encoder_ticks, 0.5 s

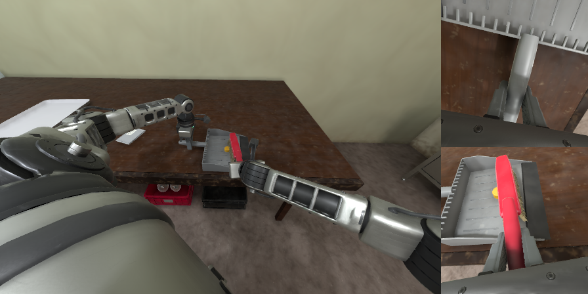R joints 70 -9 -104 78 -153 49 -111, 442 233 65, 52 53 -67, 71 -70 0, 22. L joints 31 68 -37 82 71 -84 -48, 411 494 40, -1 2 -100, -80 -60 -1, 22. Torso joints 408. Camera 104 53 507, 56 47 -68, 64 -77 0
2848,1943,866,2935,307,2606,783,22,2403,2825,1628,2976,2856,1090,1503,22,408

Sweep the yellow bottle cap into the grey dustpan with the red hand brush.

2884,2050,863,2980,337,2542,748,0,2382,2845,1636,2990,2871,1101,1528,0,409
